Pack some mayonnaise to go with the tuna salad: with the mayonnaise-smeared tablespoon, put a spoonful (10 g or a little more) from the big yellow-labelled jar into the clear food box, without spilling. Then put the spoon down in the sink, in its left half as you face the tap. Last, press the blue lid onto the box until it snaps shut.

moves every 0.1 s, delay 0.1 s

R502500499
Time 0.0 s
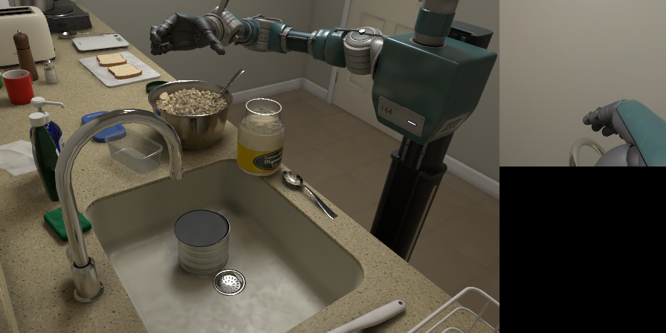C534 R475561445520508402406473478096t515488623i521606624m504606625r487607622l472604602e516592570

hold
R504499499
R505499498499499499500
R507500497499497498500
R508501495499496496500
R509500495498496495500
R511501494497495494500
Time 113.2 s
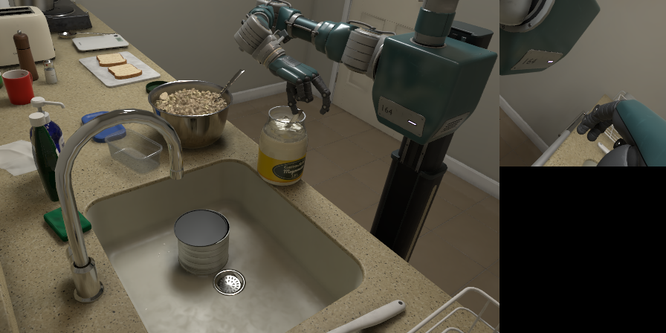C534 R542607478530593477573462443067t515505625i524588625m506588625r490540566l479539559e523579579

R496498503
R496498503
R496499503
R496499503
R497498503
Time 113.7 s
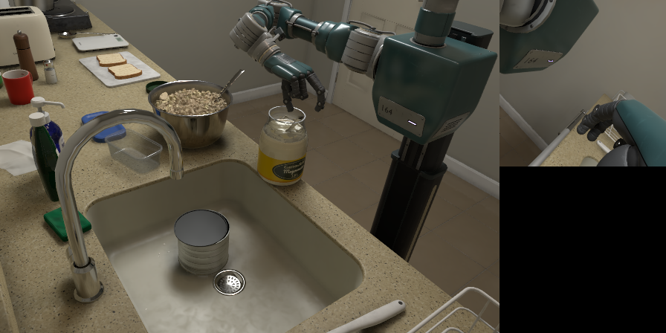C534 R539606480530593477573462443067t515505625i524588625m506588625r490540566l479539559e524580580

R497498502
R499499501
hold
hold
hold
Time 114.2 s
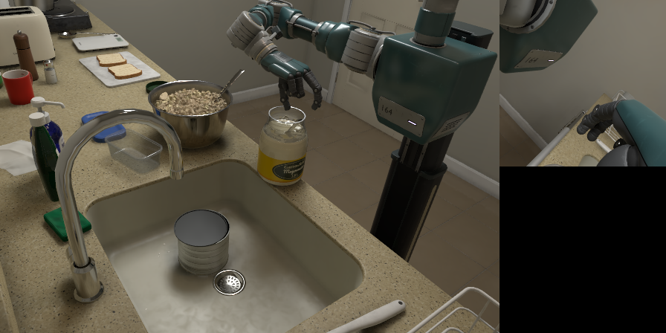C534 R538606480530593477573462443067t515505625i524588625m506588625r490540566l479539559e524580580

hold
hold
hold
hold
hold
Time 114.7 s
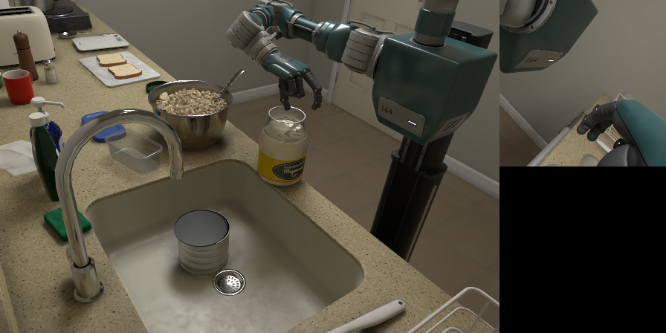C534 R538606480530593477573462443067t515505625i524588625m506588625r490540566l479539559e524580580

hold
hold
hold
hold
hold
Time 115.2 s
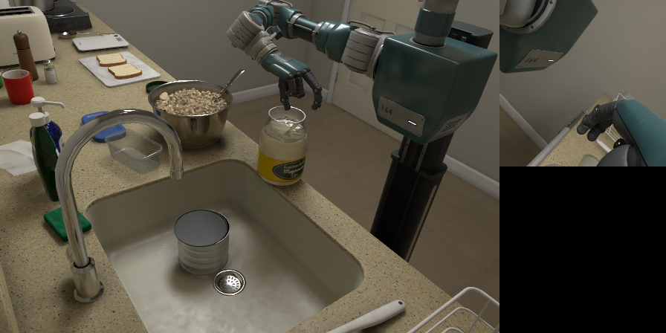C534 R538606480530593477573462443067t515505625i524588625m506588625r490540566l479539559e524580580

hold
hold
hold
hold
hold
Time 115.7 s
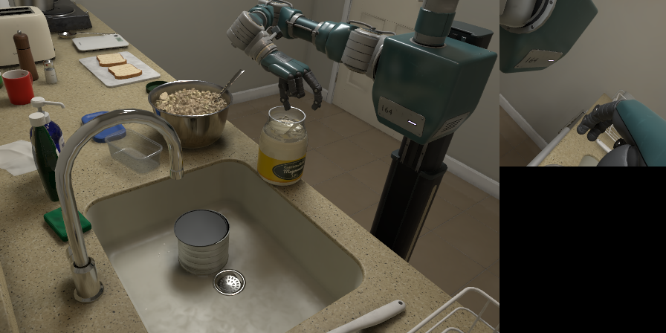C534 R538606480530593477573462443067t515505625i524588625m506588625r490540566l479539559e524580580

hold
hold
hold
hold
hold
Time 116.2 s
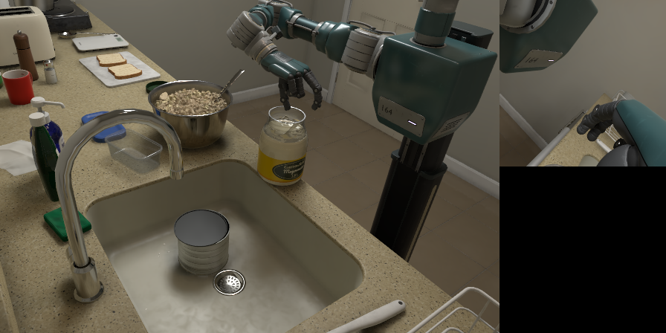C534 R538606480530593477573462443067t515505625i524588625m506588625r490540566l479539559e524580580

hold
hold
hold
hold
hold
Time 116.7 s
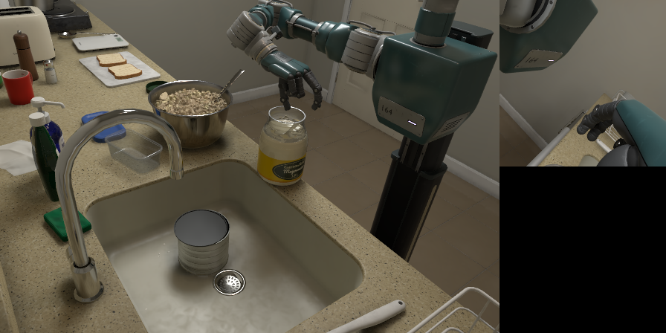C534 R538606480530593477573462443067t515505625i524588625m506588625r490540566l479539559e524580580

hold
hold
hold
hold
hold
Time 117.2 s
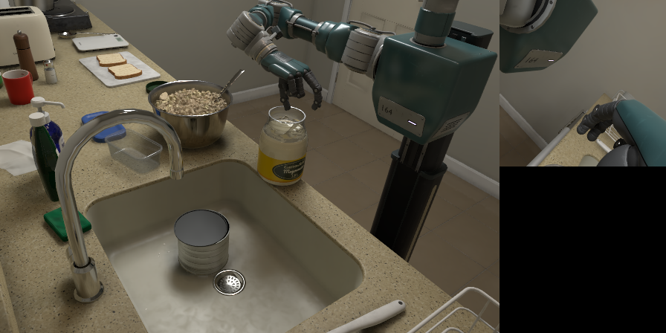C534 R538606480530593477573462443067t515505625i524588625m506588625r490540566l479539559e524580580

hold
hold
hold
hold
hold
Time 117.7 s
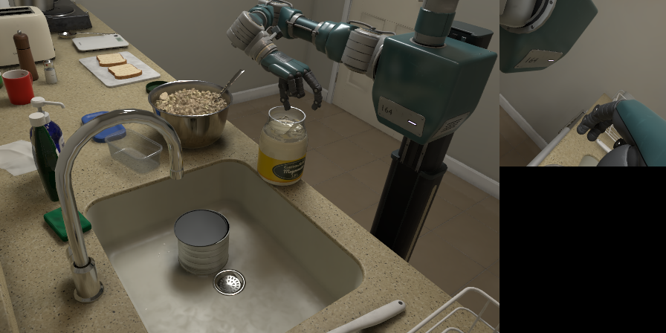C534 R538606480530593477573462443067t515505625i524588625m506588625r490540566l479539559e524580580

hold
hold
hold
hold
hold
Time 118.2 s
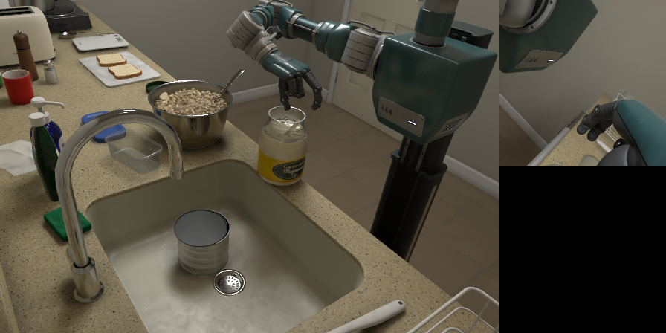C534 R538606480530593477573462443067t515505625i524588625m506588625r490540566l479539559e524580580

hold
hold
hold
hold
hold
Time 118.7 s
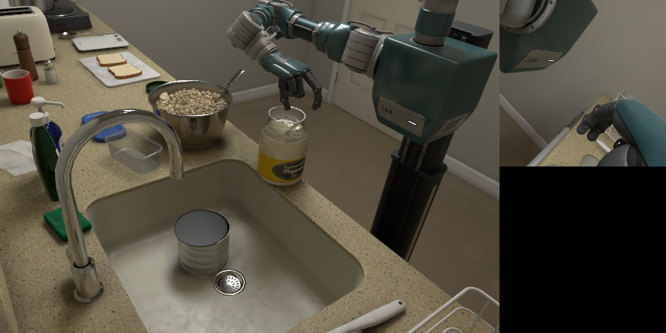C534 R538606480530593477573462443067t515505625i524588625m506588625r490540566l479539559e524580580

hold
hold
hold
hold
hold
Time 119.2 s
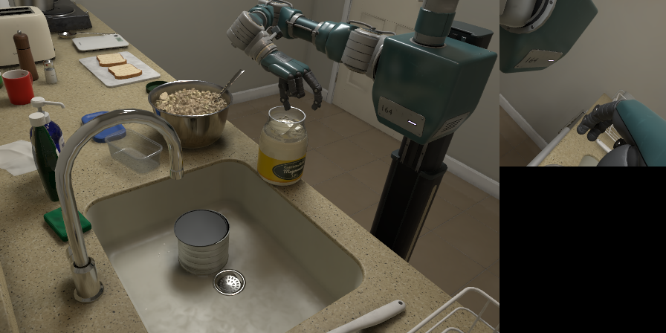C534 R538606480530593477573462443067t515505625i524588625m506588625r490540566l479539559e524580580

hold
hold
hold
hold
hold
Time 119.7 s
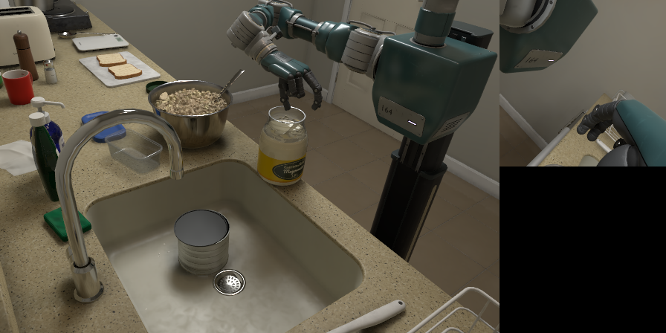C534 R538606480530593477573462443067t515505625i524588625m506588625r490540566l479539559e524580580

hold
hold
hold
hold
hold
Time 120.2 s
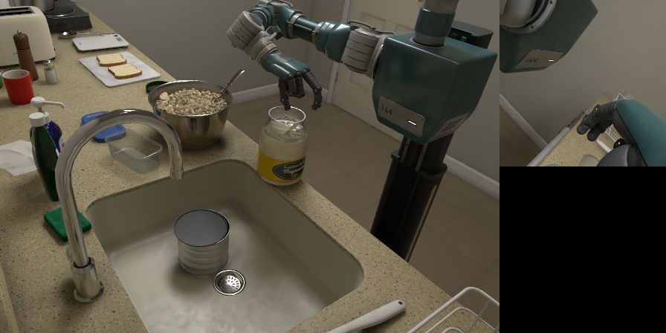C534 R538606480530593477573462443067t515505625i524588625m506588625r490540566l479539559e524580580

hold
hold
hold
hold
hold
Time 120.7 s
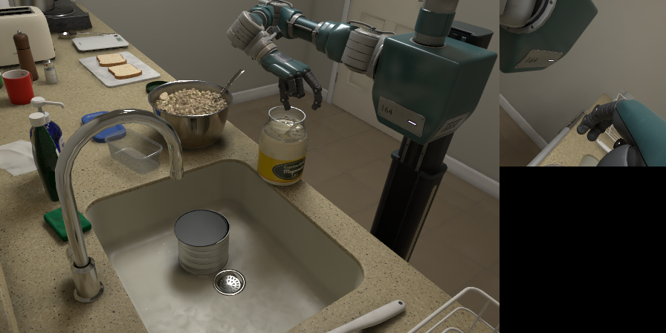C534 R538606480530593477573462443067t515505625i524588625m506588625r490540566l479539559e524580580

hold
hold
hold
hold
hold
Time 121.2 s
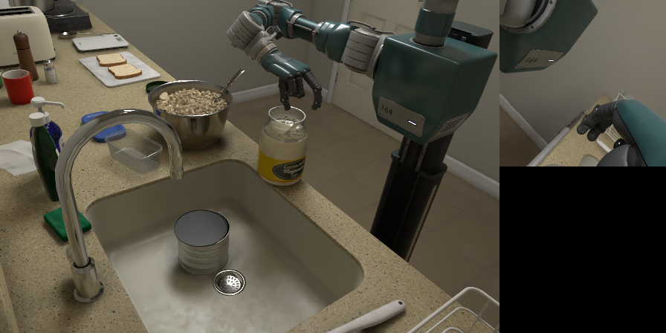C534 R538606480530593477573462443067t515505625i524588625m506588625r490540566l479539559e524580580

hold
hold
hold
hold
hold
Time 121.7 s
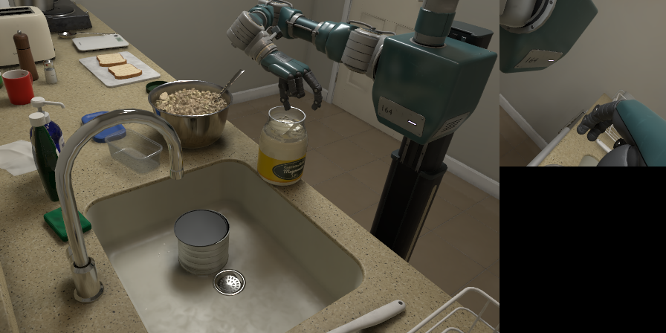C534 R538606480530593477573462443067t515505625i524588625m506588625r490540566l479539559e524580580

hold
hold
hold
hold
hold
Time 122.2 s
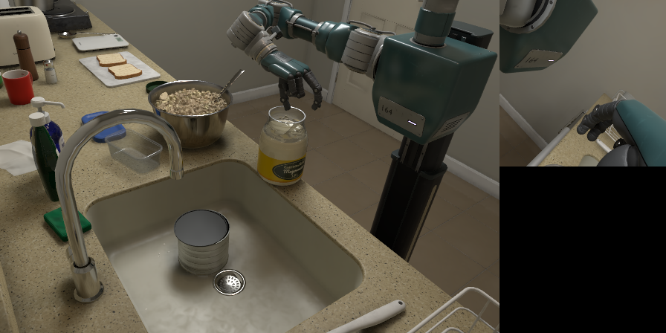C534 R538606480530593477573462443067t515505625i524588625m506588625r490540566l479539559e524580580

hold
hold
hold
hold
hold
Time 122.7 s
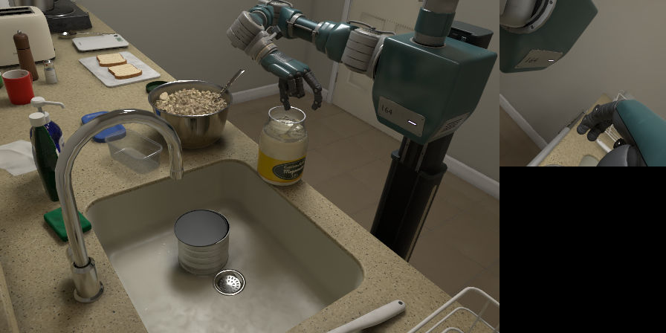C534 R538606480530593477573462443067t515505625i524588625m506588625r490540566l479539559e524580580

hold
hold
hold
hold
hold
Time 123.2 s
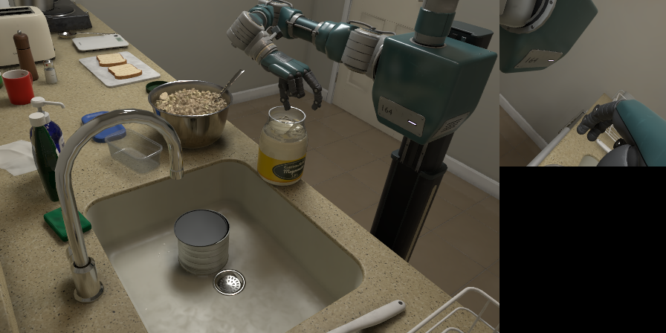C534 R538606480530593477573462443067t515505625i524588625m506588625r490540566l479539559e524580580

hold
hold
hold
hold
hold
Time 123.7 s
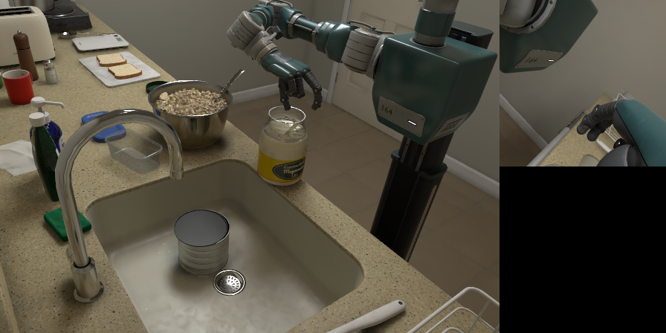C534 R538606480530593477573462443067t515505625i524588625m506588625r490540566l479539559e524580580

hold
hold
hold
hold
hold
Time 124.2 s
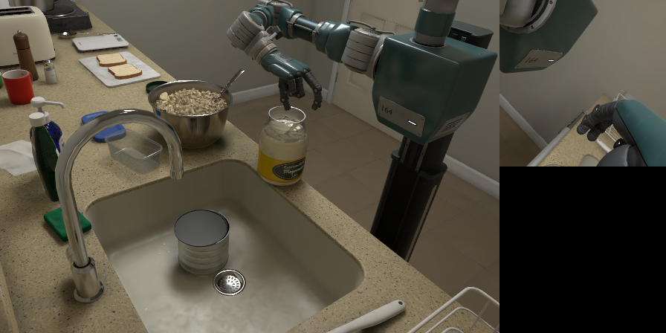C534 R538606480530593477573462443067t515505625i524588625m506588625r490540566l479539559e524580580

hold
hold
hold
hold
hold
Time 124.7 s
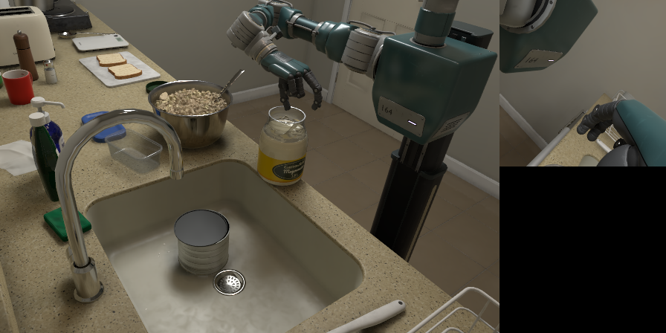C534 R538606480530593477573462443067t515505625i524588625m506588625r490540566l479539559e524580580

hold
hold
hold
hold
hold
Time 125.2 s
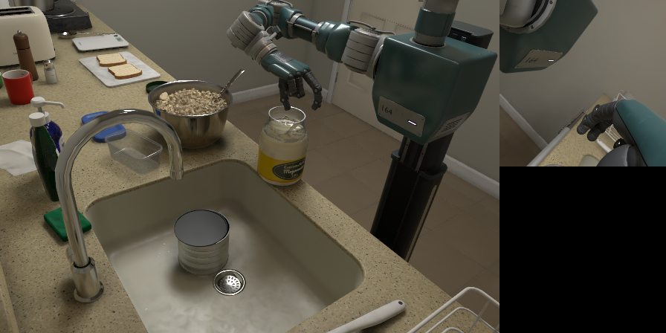C534 R538606480530593477573462443067t515505625i524588625m506588625r490540566l479539559e524580580

hold
hold
hold
hold
hold
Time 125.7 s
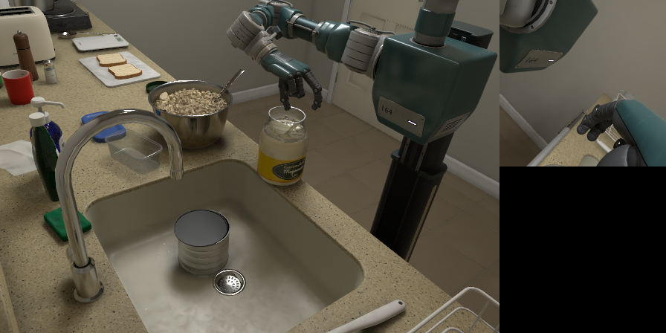C534 R538606480530593477573462443067t515505625i524588625m506588625r490540566l479539559e524580580

hold
hold
hold
R501500499500499500500
R497503493500497500500
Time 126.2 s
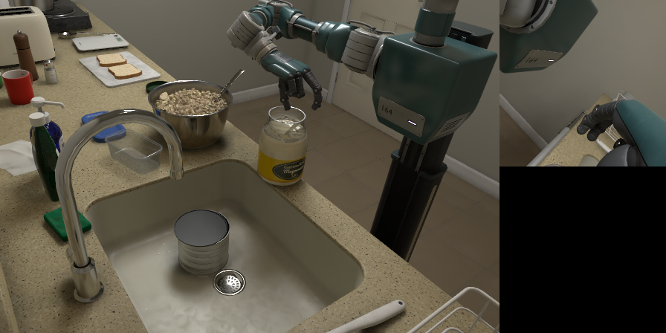C534 R538606480530593477573462443067t515505625i524588625m506588625r490540566l479539559e524580580

R493507487499495499500
R493510484499494499500
R496512486500495499500e487497486
R501513489500497500500e491497489
R505513492
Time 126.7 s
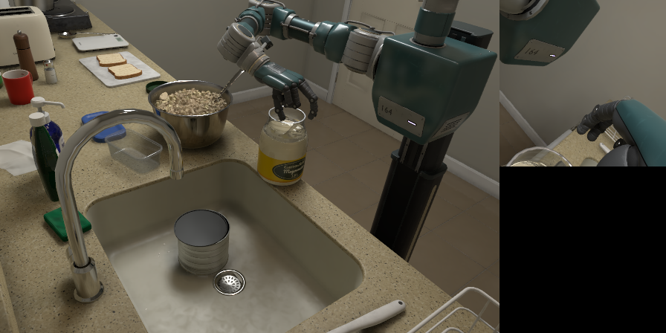C534 R535611473533592479577461450067t515505625i524588625m506588625r490540566l479539559e517578571

R506512495
R506510496
R506509496
R506507497
R506505499500497500500
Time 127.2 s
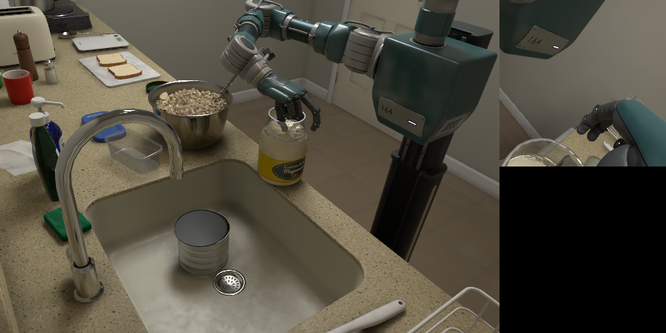C534 R538617471533592479577461450067t515505625i524588625m506588625r490540566l479539559e515579570

R506503501500494500500
R505501502500491500500
R505500503500490500500
R506499504500491500500
R506499505500491500500
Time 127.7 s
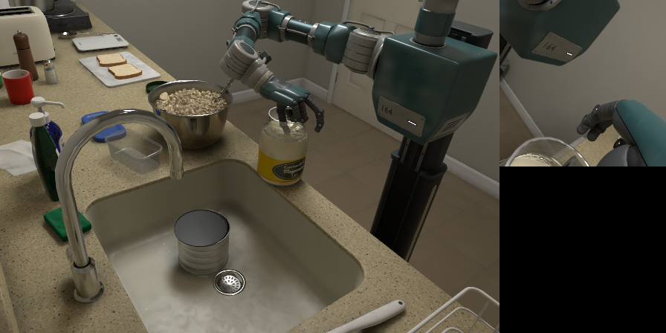C534 R540618473536592484584461462067t515505625i524588625m506588625r490540566l479539559e513579566

R506499505500490500500
R505498505500490500500
R504498505500490500500
R504499506500490500500
R504499506500490501500e496496492
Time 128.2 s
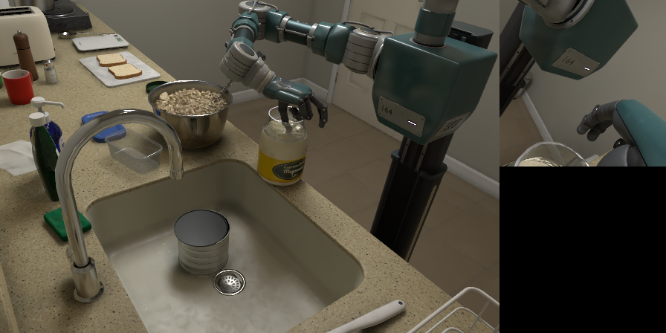C534 R542617476538592490589460478067t515505625i524588625m506588625r490540566l479539559e510579562

R504499505500490501500e496495493
R504499505500489500500
R503499506501489500500
R503499506500489500500
R503499506500489500500
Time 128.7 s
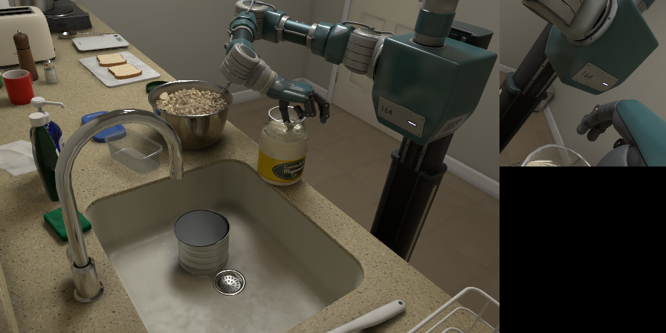C534 R543617480539592498592461496067t515505625i524588625m506588625r490540566l479539559e508578558

R503499506500488500500
R502498505500488500500
R502498505500489500500
R503499506501489500500
R502499506501488500500
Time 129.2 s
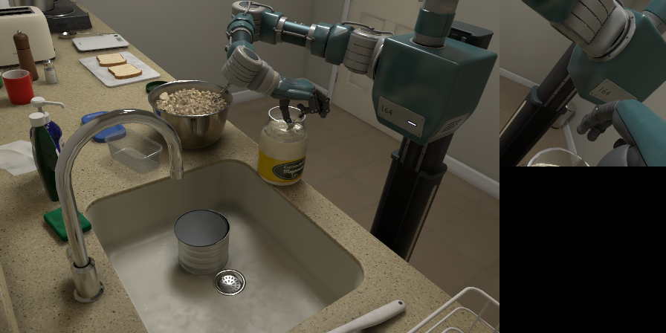C534 R543616483539592506591461515067t515505625i524588625m506588625r490540566l479539559e505578553

R502499506500488500500e496496489
R501499505500488500500
R501499506500489501500
R501500505500490501500
R501500504500492500500
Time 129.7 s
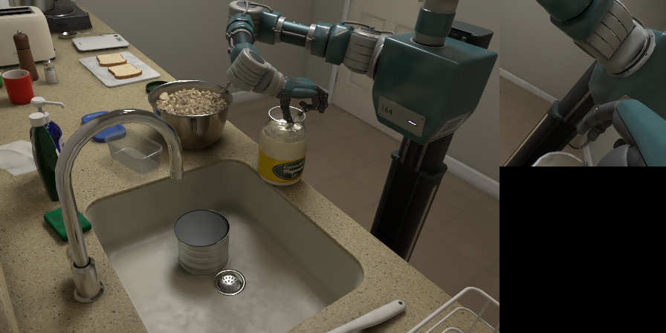C534 R543616487536592514586461534068t515505625i524588625m506588625r490540566l479539559e504576548

R502499502500495500500
hold
hold
hold
hold
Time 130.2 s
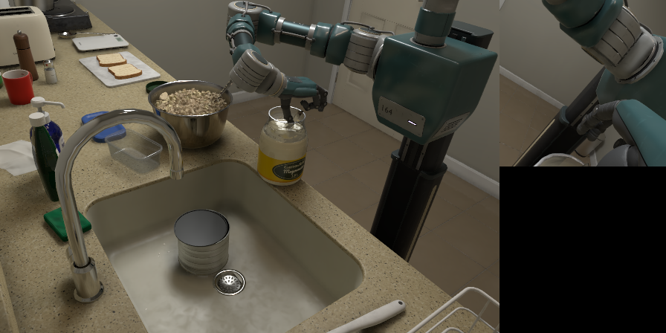C534 R543616487536592516584461538068t515505625i524588625m506588625r490540566l479539559e503576546

hold
hold
hold
hold
hold
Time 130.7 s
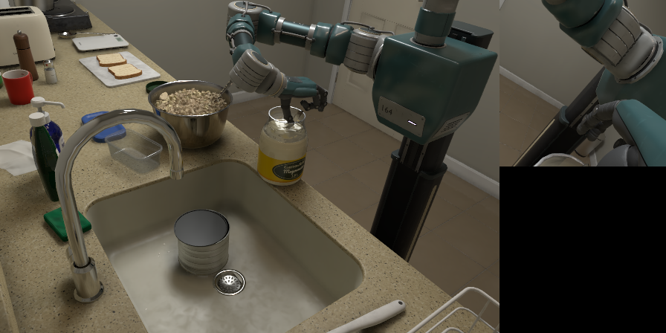C534 R543616487536592516584461538068t515505625i524588625m506588625r490540566l479539559e503576546

hold
hold
hold
hold
hold
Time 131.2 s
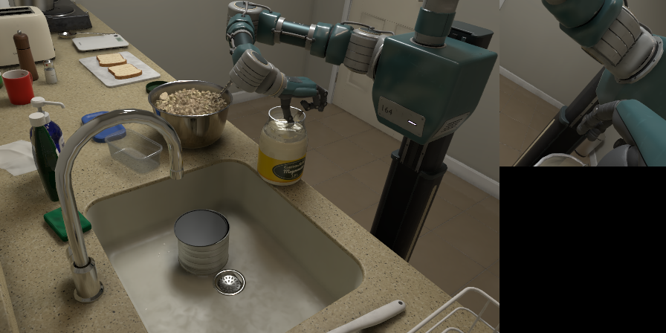C534 R543616487536592516584461538068t515505625i524588625m506588625r490540566l479539559e503576546

hold
hold
hold
hold
hold
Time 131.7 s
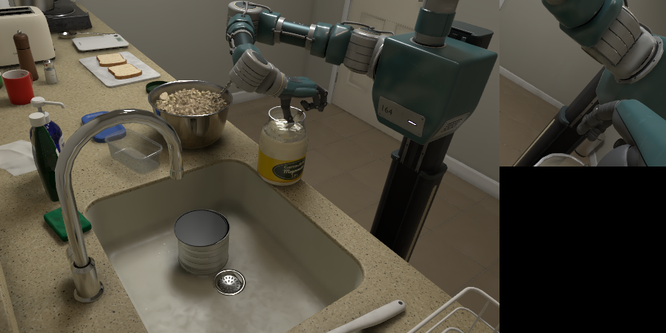C534 R543616487536592516584461538068t515505625i524588625m506588625r490540566l479539559e503576546

hold
hold
hold
hold
hold
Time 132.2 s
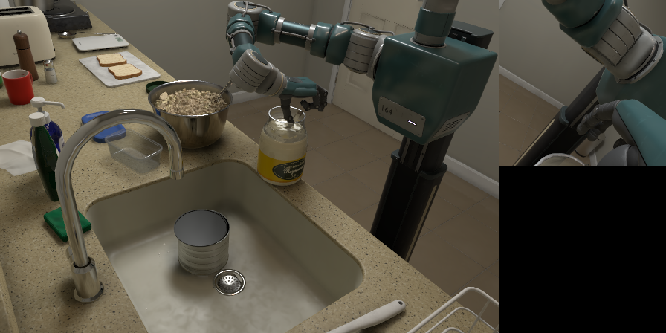C534 R543616487536592516584461538068t515505625i524588625m506588625r490540566l479539559e503576546

hold
hold
hold
hold
hold
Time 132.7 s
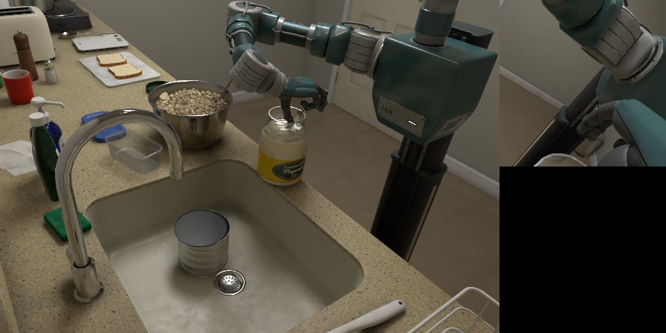C534 R543616487536592516584461538067t515505625i524588625m506588625r490540566l479539559e503576546

hold
hold
hold
hold
hold
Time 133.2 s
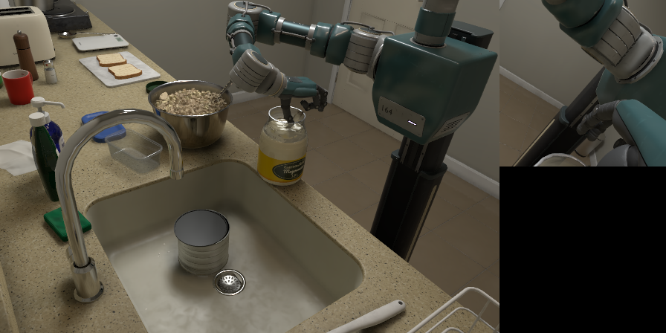C534 R543616487536592516584461538067t515505625i524588625m506588625r490540566l479539559e503576546

hold
hold
hold
hold
R502499501500498500500
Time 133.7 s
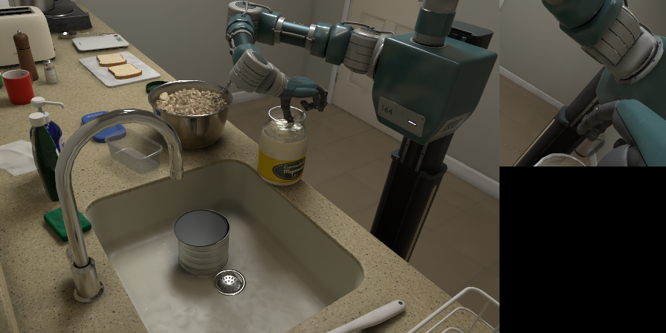C534 R543616487536592516584461538067t515505625i524588625m506588625r490540566l479539559e503576546

R503499502500497500500
R504498502500495500500
R504498503500495500500
R504497502500495500500
R504496502500496500500
